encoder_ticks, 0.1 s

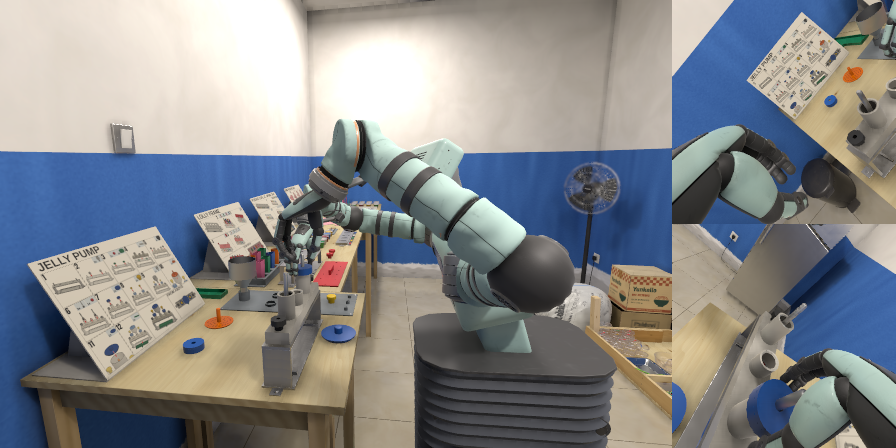R joints 106 37 -53 94 114 -90 36, 517 73 185, 1 -2 -100, 33 94 -1, 63, tips 12 1 105, 18 78 105, 3 77 105. L joints 110 117 -52 112 141 -104 56, 435 389 309, 0 1 -100, -100 9 0, 20, tips 12 -23 104, 17 -56 106, 3 -55 105. Torso joints 120. Base. Camera 286 951 467, 15 -97 -18, -99 -15 -2
3258,2467,1450,3112,3350,1027,2460,63,12,1,105,18,78,105,3,77,105,3299,3381,1452,3323,3652,863,2686,20,12,-23,104,17,-56,106,3,-55,105,120,0,0,2048

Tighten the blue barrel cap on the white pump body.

3257,2465,1451,3111,3348,1029,2459,66,13,0,105,18,79,105,3,79,105,3299,3381,1452,3323,3652,864,2685,20,12,-23,104,17,-56,106,3,-56,105,120,0,0,2048
